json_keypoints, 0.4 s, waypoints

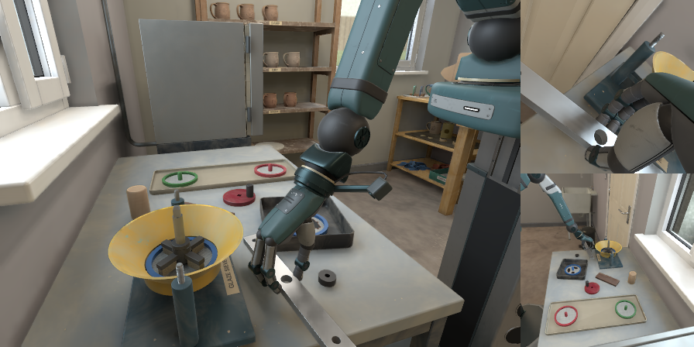R 533 342 893, -4 8 -100, 89 46 0, 25, tips 15 28 124, 23 67 125, 7 67 125. Camera 564 688 1198, 2 -93 -36, -100 -2 -1
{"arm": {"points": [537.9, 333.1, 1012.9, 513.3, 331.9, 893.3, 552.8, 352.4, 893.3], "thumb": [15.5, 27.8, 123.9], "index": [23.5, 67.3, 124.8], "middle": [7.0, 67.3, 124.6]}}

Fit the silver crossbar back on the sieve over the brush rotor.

{"arm": {"points": [551.7, 331.1, 1099.2, 534.2, 333.0, 979.6, 560.7, 346.6, 979.6], "thumb": [18.5, 56.5, 112.0], "index": [21.5, 51.8, 119.9], "middle": [6.0, 51.8, 118.5]}}
